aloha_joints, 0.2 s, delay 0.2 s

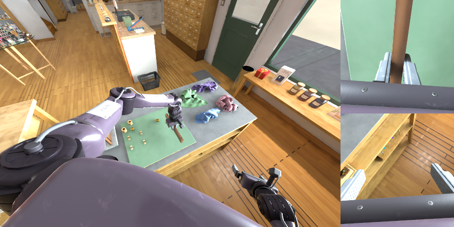R joints -46 19 7 136 -12 -49 27, 370 -261 233, 64 0 -77, 1 -100 0, 110. L joints 65 25 -100 57 -60 -8 -6, 535 186 88, 1 0 -100, -78 63 -1, 17. Torso joints 931. Base. Camera 124 30 835, 55 25 -79, 41 -91 0
[1.142, 0.428, -1.743, 0.999, -1.054, -0.143, -0.112, 0.16, -0.803, 0.328, 0.119, 2.370, -0.214, -0.850, 0.476, 1.00, 0.931, 0.000, 0.000, 0.000]

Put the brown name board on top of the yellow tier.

[1.175, 0.740, -1.658, 1.383, -1.156, -0.220, 0.103, 0.00, -0.804, 0.328, 0.120, 2.370, -0.216, -0.849, 0.477, 1.00, 0.931, 0.000, 0.000, 0.000]
